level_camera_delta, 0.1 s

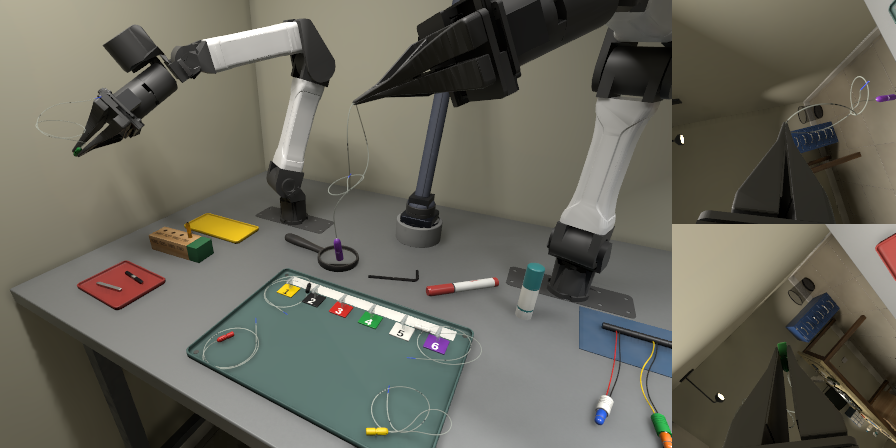R -449 186 656, -56 47 -69, 62 78 3, 7. L 26 56 359, -90 37 -25, 40 91 -12, 0. Camera 422, 0 46 89, 100 1 0

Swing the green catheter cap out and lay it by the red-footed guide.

R500500500500500500496 L500500500500500500500
